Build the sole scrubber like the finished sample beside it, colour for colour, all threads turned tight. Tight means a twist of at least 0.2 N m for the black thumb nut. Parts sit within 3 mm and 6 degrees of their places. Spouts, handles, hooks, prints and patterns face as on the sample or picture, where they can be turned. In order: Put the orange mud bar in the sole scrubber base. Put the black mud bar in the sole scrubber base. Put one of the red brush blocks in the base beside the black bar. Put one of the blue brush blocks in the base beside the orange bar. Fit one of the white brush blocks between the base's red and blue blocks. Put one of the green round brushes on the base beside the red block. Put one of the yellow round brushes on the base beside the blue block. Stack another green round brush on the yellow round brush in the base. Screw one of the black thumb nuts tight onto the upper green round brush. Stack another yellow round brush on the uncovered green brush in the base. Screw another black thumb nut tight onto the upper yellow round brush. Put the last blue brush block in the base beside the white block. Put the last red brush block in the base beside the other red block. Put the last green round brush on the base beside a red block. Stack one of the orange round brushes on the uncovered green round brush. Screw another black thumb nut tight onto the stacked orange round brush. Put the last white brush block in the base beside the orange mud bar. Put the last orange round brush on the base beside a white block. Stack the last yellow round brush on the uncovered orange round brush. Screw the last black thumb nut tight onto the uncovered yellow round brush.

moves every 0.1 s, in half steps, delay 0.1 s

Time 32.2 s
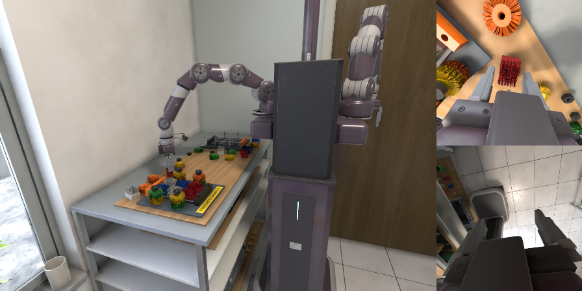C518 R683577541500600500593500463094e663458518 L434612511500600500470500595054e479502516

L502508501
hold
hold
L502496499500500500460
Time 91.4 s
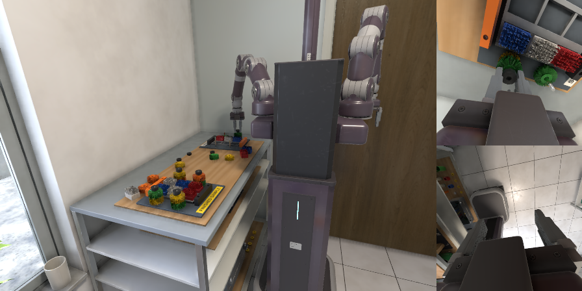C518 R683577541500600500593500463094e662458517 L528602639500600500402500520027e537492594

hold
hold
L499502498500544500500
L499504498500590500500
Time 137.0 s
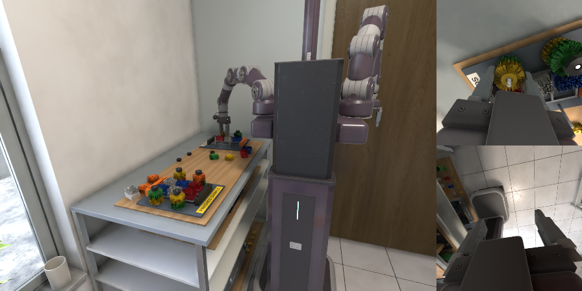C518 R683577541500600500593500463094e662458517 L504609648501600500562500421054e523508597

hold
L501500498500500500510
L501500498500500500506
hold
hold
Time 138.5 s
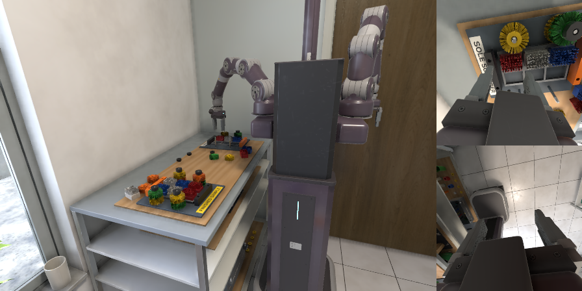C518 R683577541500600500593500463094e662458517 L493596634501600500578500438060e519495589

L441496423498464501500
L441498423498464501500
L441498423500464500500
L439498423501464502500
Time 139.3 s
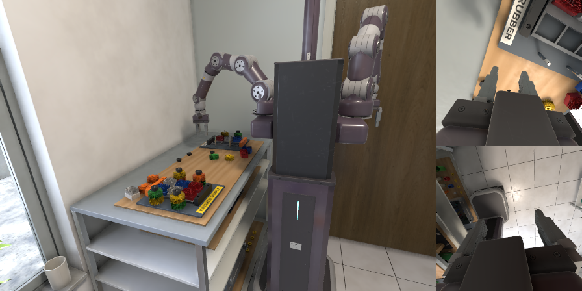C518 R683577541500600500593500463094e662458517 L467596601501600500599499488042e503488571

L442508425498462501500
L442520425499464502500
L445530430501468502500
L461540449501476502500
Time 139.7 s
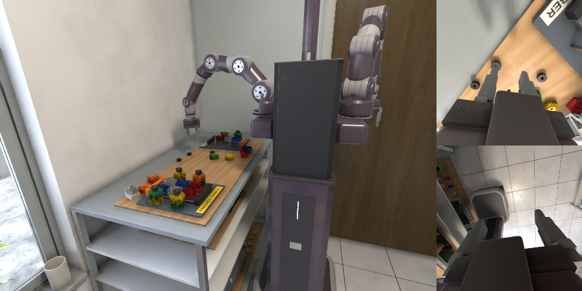C518 R683577541500600500593500463094e662458517 L453600585501600500599499516042e495491562

L477544471499478502500
L490528488498448501500
L501508498498412501500
L502498499499396502500
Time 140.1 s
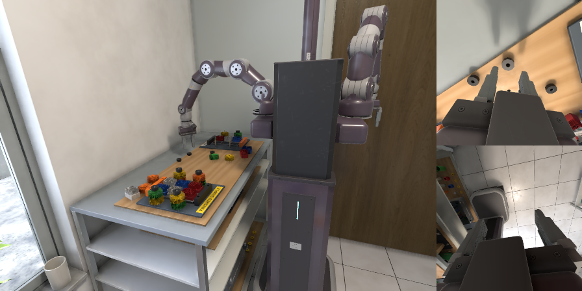C518 R683577541500600500593500463094e662458517 L449607579501600500587499549042e489498558

L502496499501394502500
L502496499500392500500
L502498499500392500500
L500500500500392500500
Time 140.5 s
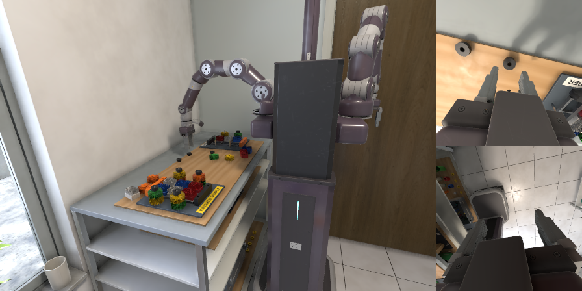C518 R683577541500600500593500463094e662458517 L449607579501600500524500597042e489497558

L502498499500400500500
L502496499500438500500
hold
L501498498
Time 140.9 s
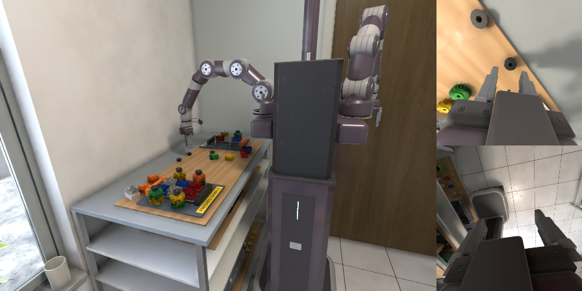C518 R683577541500600500593500463094e662458517 L449607580501600500466500594042e489498558

hold
L500500500501500502500
L496506499
L494516500
L496526499
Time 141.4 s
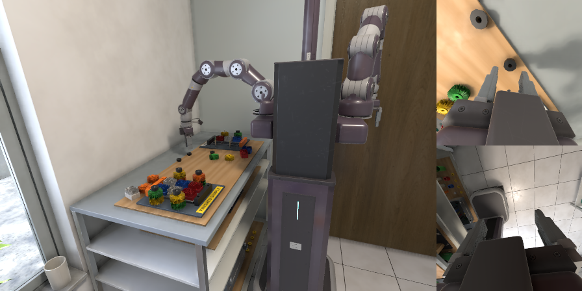C518 R683577541500600500593500463094e662458517 L448608580500600500466500594042e489498558

L499532498
L501534498
L502532499
L504522499
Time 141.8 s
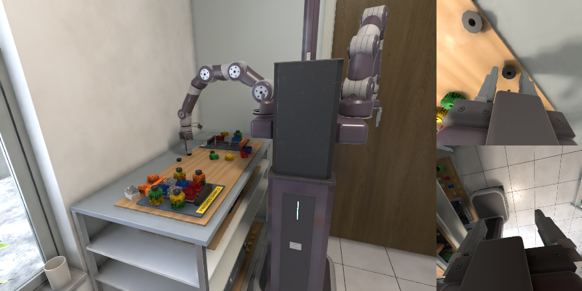C518 R683577541500600500593500463094e662458517 L447616580500600500466500594042e486506559

L502512499
hold
hold
L501496498500500500460
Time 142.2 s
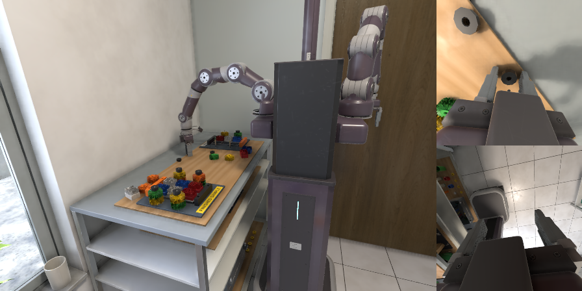C518 R683577541500600500593500463094e662458517 L448619580500600500466500594042e486507560

L501498498500500500460
L502498499500500500472
hold
hold
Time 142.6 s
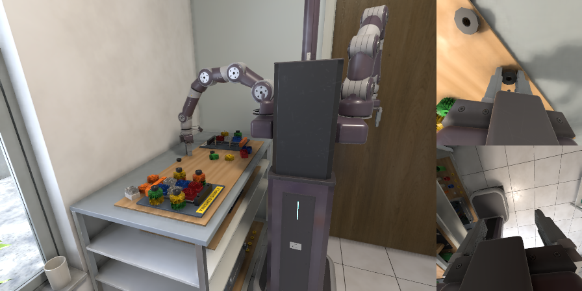C518 R683577541500600500593500463094e662458517 L448619580500600500466500594028e486507560

hold
L502468499
L505436503500498500500
L514420515500492500500
L526416528500484500500
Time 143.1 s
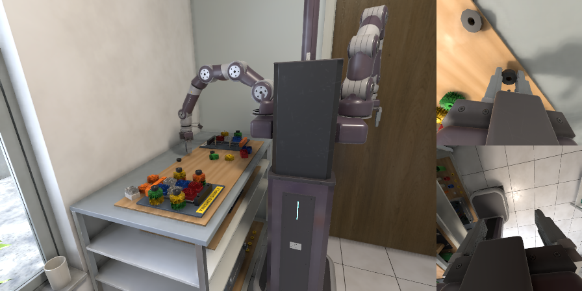C518 R683577541500600500593500463094e662458517 L448612580500600500465499594028e488502559

L542428547498476499500
L551446558499470498500
L555466566499468498500
L558480567499466498500
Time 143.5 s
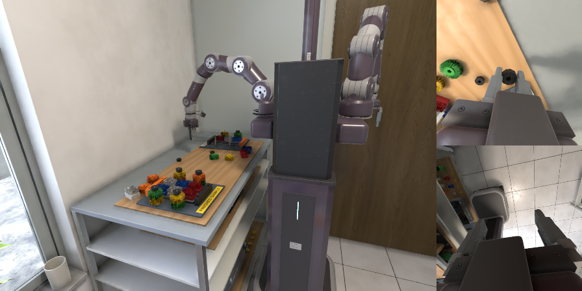C518 R683577541500600500593500463094e662458517 L456597590499600500450500587028e496490563

L558490567502466499500
L560496567502466499500
L560498567500464500500
L558498567500466500500
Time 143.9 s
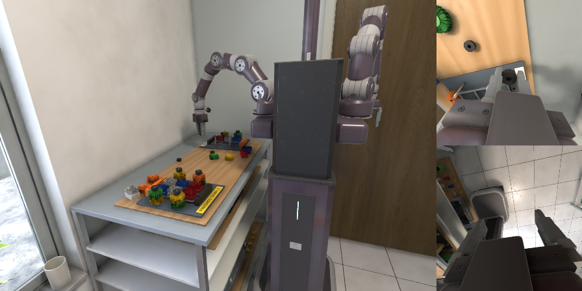C518 R683577541500600500593500463094e662458517 L469594605500600500429500571028e504488571

L557498565502466499500
L557498565502466499500
L557498565502466499500
L557498565502466499500
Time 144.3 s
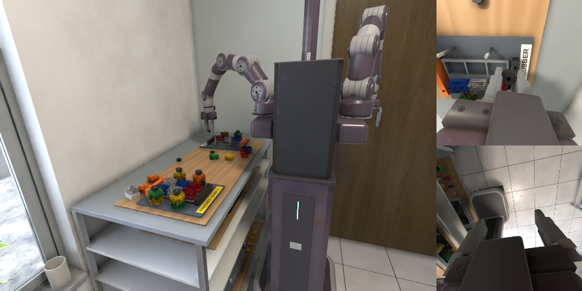C518 R683577541500600500593500463094e662458517 L481594620500600500413500549028e511489580

L557498565502466499500
L557500565502466499500
L556500568502466499500
L555504564502466499500
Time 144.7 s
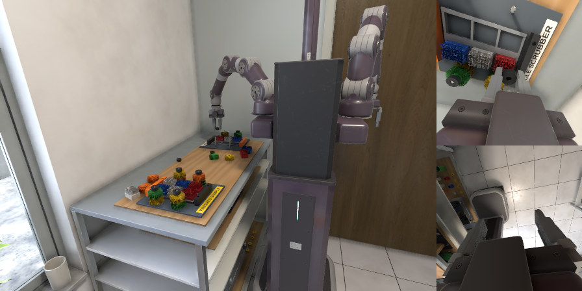C518 R683577541500600500593500463094e662458517 L494595635500600500403500525028e519493588

L545508552502472499500
L533510537502480499500
L517506518
hold
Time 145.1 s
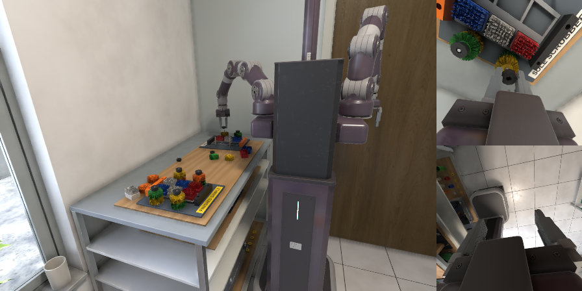C518 R683577541500600500593500463094e662458517 L504597647501600500400501504028e524499594

L501496496500500500500
L501496496
hold
hold
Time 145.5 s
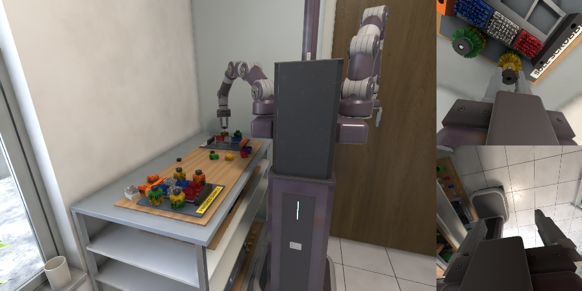C518 R683577541500600500593500463094e662458517 L505597648501600500400501503028e525499595

L499502498
L499506496
L499508496
L499508496
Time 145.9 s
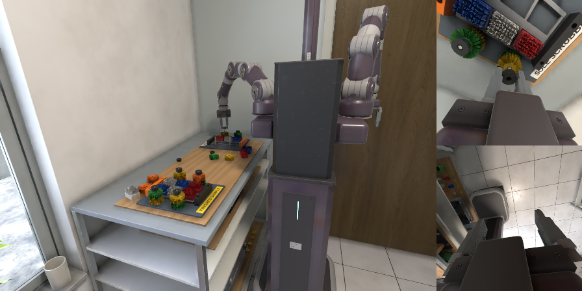C518 R683577541500600500593500463094e662458517 L505598648501600500400501503028e525500595

L501506498
L501506498
L501512498
L501516498
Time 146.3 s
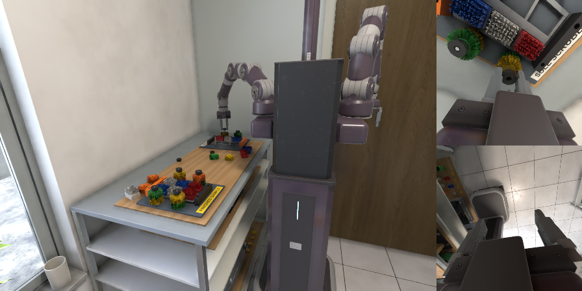C518 R683577541500600500593500463094e662458517 L505600648501600500400501503028e524502595

hold
L501502496500500500500
hold
hold
L501502496500544500500
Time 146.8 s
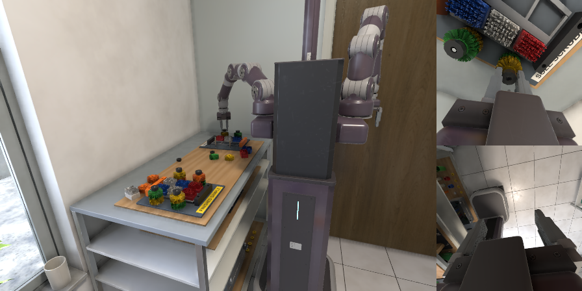C518 R683577541500600500593500463094e662458517 L505602648500600501400500503028e524503596

L501504496500590500500
L501504496500606500500
L501504496500606500500
L501504496500606500500
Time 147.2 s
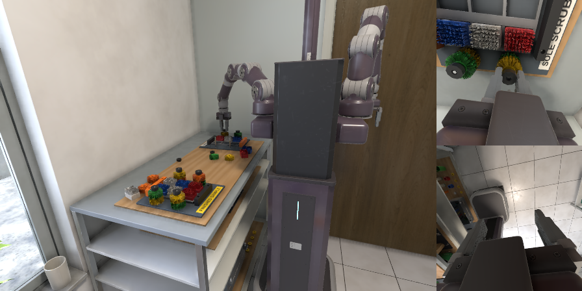C518 R683577541500600500593500463094e662458517 L505602648500600501415500553028e524503596

L501504496500606500500
L500504494500608500500
L500504494500608500500
L500504494500606500500
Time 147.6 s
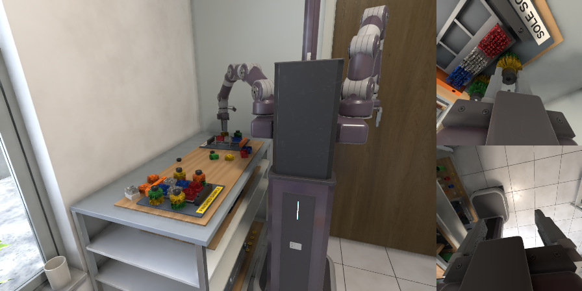C518 R683577541500600500593500463094e662458517 L505602648500600501480500598028e524503596

L498504494502606499500
L498504494502608499500
L498504494502608499500
L499504496502606499500
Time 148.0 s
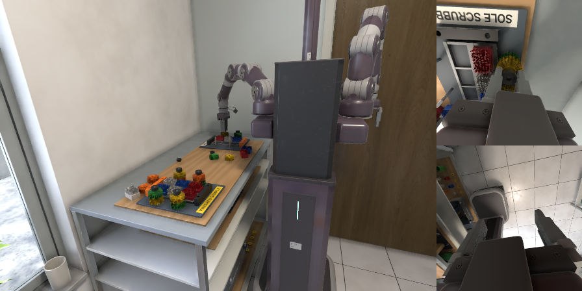C518 R684577541500600500593500463094e662458517 L505602648500600500558500582028e524503596

L499504496500606500500
L499504496500606500500
L499504496500608500500
L499504496500608500500
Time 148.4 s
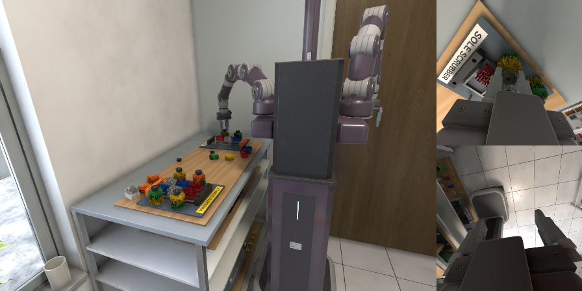C518 R684577541500600500593500463094e662458517 L505602648500600500599500515028e524503596

L499504496500606500500
L499504496500606500500
L499504496500606500500
L499504496500606500500
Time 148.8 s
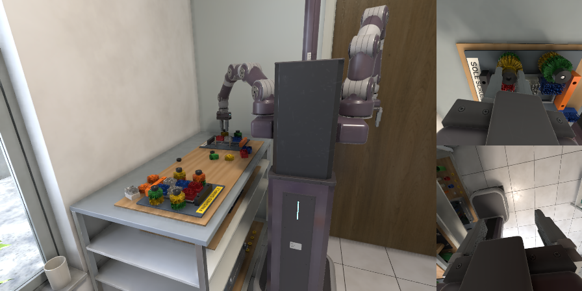C518 R684577541500600500593500463094e662458517 L505602648500600501579501438028e524503596

L499502496500608500500
L499502496500608500500
L499504496500606500500
L499504496500606500500
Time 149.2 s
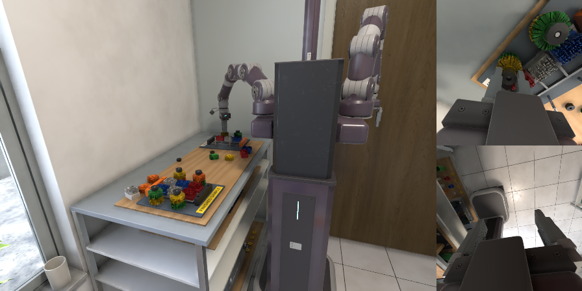C518 R683577541500600500593500463094e662458517 L505602648500600501499501400028e524503596

L499504496500608500500
L499504496500608500500
L499504496500600500500
L499502496500560500500
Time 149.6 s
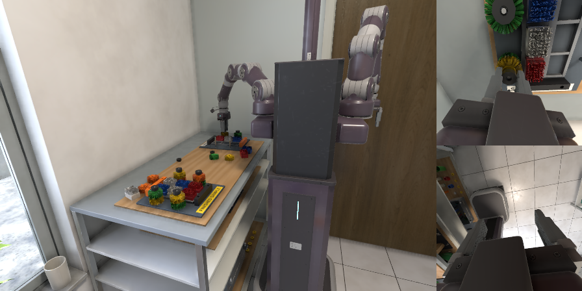C518 R683577541500600500593500463094e662458517 L505602648500600501427501432028e524503596

L499502496500520500500
hold
L499502496500502500500
hold
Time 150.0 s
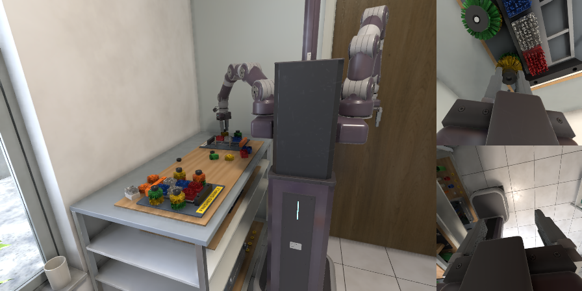C518 R683577541500600500593500463094e662458517 L505602648500600501416501445028e524503596

hold
L501502498500500500510
L501502498500500500509
L499500498500492500500
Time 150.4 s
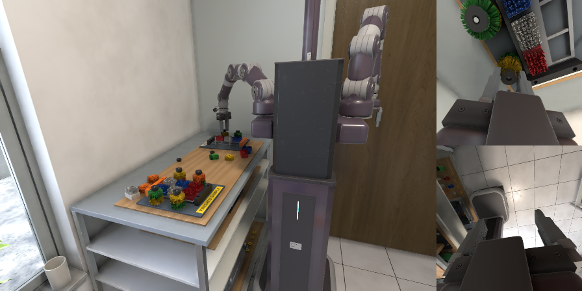C518 R683577541500600500593500463094e662458517 L505602648500600501416501446038e524503596

L499498498500456500500
L501496498500418500500
L501496498500402500500
L499496498500398500500
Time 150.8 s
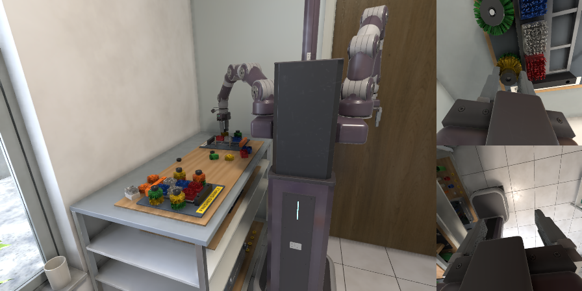C518 R683577541500600500593500463094e662458517 L505603648500600501438501421037e524504596

L499498498500398500500
L501498498500398500500
L501498498500398500500
L501496498500398500500
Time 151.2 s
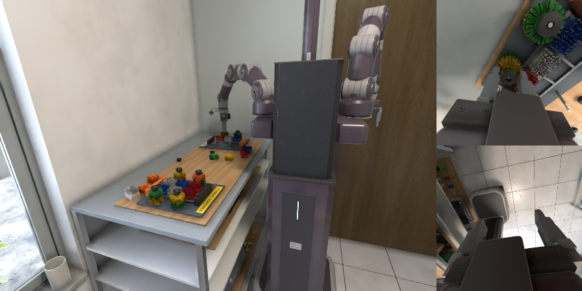C518 R683577541500600500593500463094e662458517 L505603648500600501512501401037e524503596

L501496498500398500500
L501498498500398500500
L501498498500398500500
L499498498500398500500
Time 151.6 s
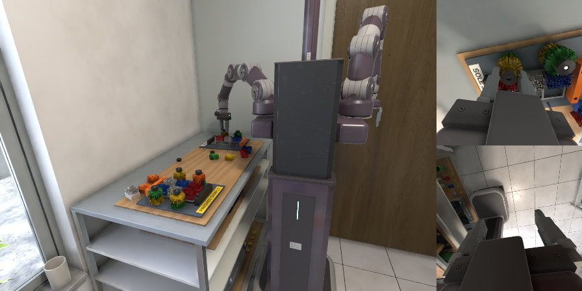C518 R683577541500600500593500463094e662458517 L505602648500600501579501438037e524503596

L499496498499398498500
L501496498499398498500
L501498498500398500500
L501498498500398500500
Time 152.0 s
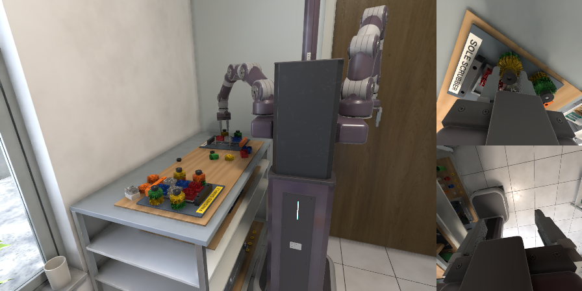C518 R683577541500600500593500463094e662458517 L505602648500600501599499512037e524503596

L501496498500398500500
L499496498500398500500
L499498498500398500500
L499498498500398500500
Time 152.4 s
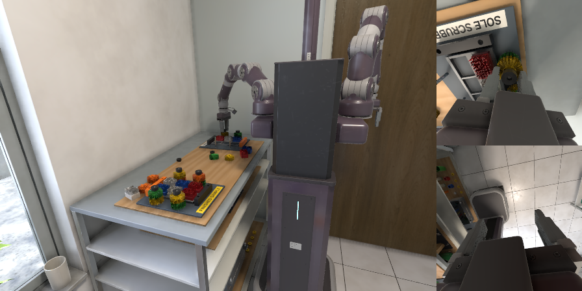C518 R683577541500600500593500463094e662458517 L505602648500600501561499579037e524503596

L501496498500398500500
L501496498500398500500
L501498498500398500500
L501498498502398499500
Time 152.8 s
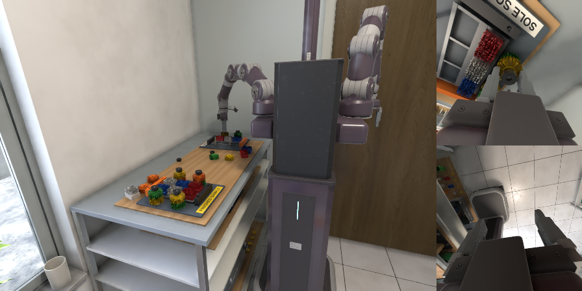C518 R683577541500600500593500463094e662458517 L504602648500600500487500599037e524503596

L499496498502398499500
L499496498500398500500
L501498498500398500500
L501498498500398500500
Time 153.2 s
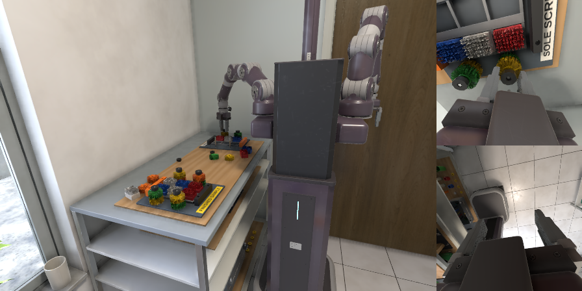C518 R683577541500600500593500463094e662458517 L504602648500600501421500561037e524503596

L501496498500398500500
L499496498500406500500
L499498498500442500500
L501498498500480500500
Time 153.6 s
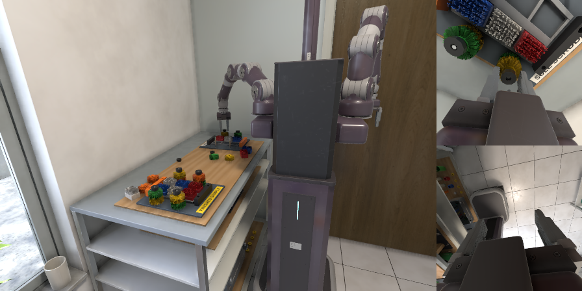C518 R683577541500600500593500463094e662458517 L504602648500600501401501489037e524503595

hold
L501498498500502500463
hold
hold
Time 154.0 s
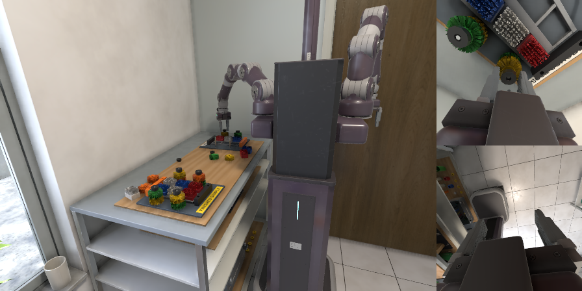C518 R683577541500600500593500463094e662458517 L504602648500600501402501481035e524503596

hold
L499496498501506502500
L499496498501542502500
L499496498500582500500
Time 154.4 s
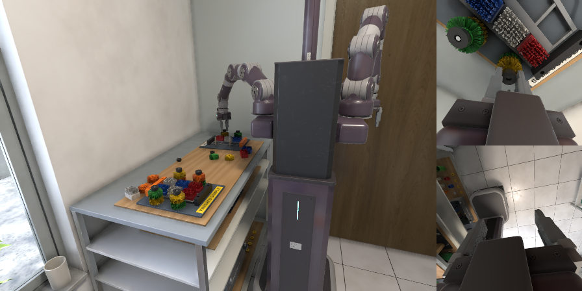C518 R683577541500600500593500463094e662458517 L505602648500600501402500483027e524503596

L499496498500600500500
L499496498501602502500
L499498498501602502500
L499498498500602500500
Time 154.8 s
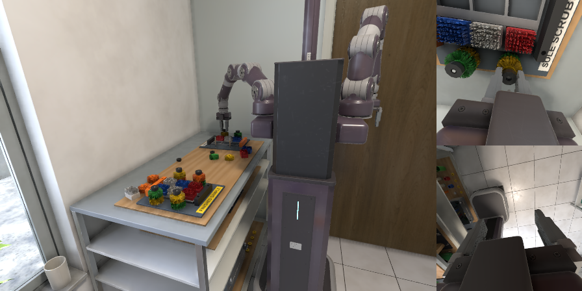C518 R683577541500600500593500463094e662458517 L505602648500600501414500550027e524503596

L499498498500602500500
L499498498502602501500
L501498498502602499500
L501498498502602499500
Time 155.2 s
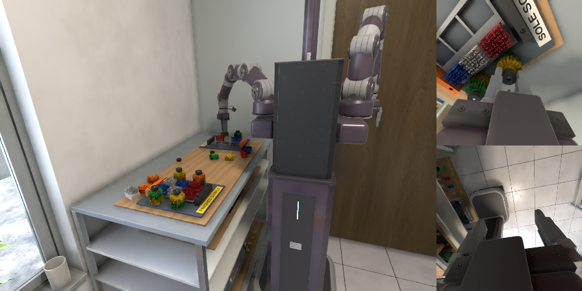C518 R683577541500600500593500463094e662458517 L505602648500600500475500597027e524503596

L501498498502602499500
L501498496502602499500
L501498496502602499500
L501498496502602499500
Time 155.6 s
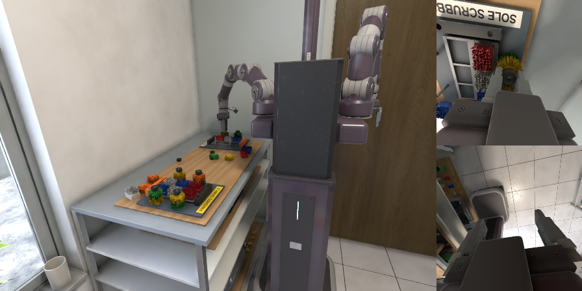C518 R683577541500600500593500463094e662458517 L505602648500600500550500586027e524503596

L501498496502602499500
L499498496502602499500
L499498496500602500500
L499498496500602500500
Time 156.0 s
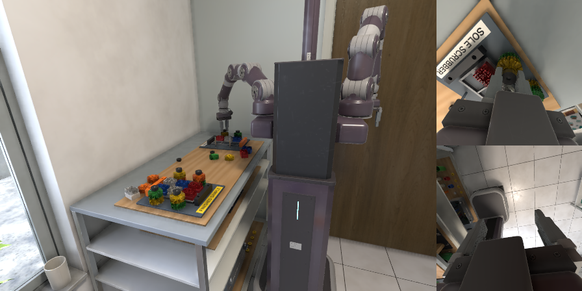C518 R683577541500600500593500463094e662458517 L505602648500600500597500525027e524503596

L499498496500602500500
L499498496500602500500
L499498496500602500500
L499498496500602500500
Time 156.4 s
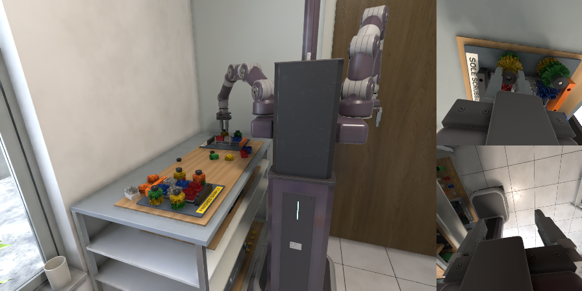C518 R683577541500600500593500463094e662458517 L505602648500600501586501449027e525503596

L499498496500604500500
L499498496500602500500
L499498496500602500500
L499498496500602500500
